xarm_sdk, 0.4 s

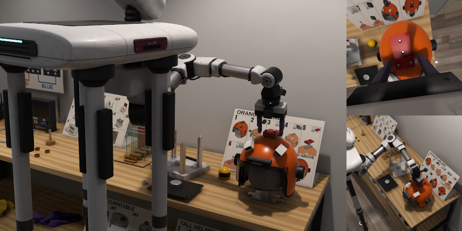R 645 -290 285, 24 3 -97, 11 -99 0, 72. Base. Camera -840 -854 752, 80 55 -26, 57 -82 2
arm.set_servo_cartesian([644.7, -289.9, 285.0, -179.9, -14.2, 6.4])
arm.set_gripper_position(556)
base.move(0.0, 0.0, 0.0)

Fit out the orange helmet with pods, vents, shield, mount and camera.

arm.set_servo_cartesian([642.4, -290.1, 295.9, -179.9, -14.2, 6.4])
base.move(-0.2, 0.1, 0.0)
